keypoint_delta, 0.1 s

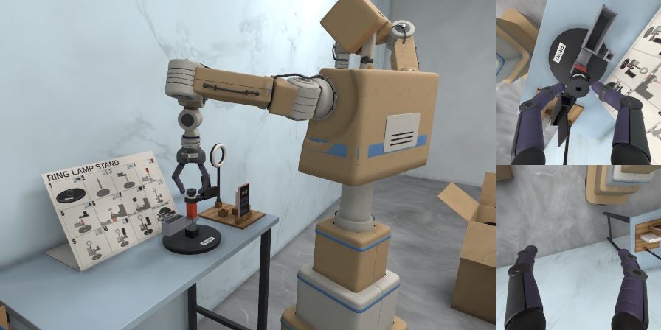R 401 106 1553, -1 100 0, -77 0 -64, 126, tips 0 -74 146, 0 74 147. L -177 371 1093, 0 100 0, -100 0 3, 42, tips 0 29 146, 0 -29 146. Base. Camera 555, 1 25 97, 100 -3 0

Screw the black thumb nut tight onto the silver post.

R500500500 L499500500506501464498500533t500499500i500500500 B500500500
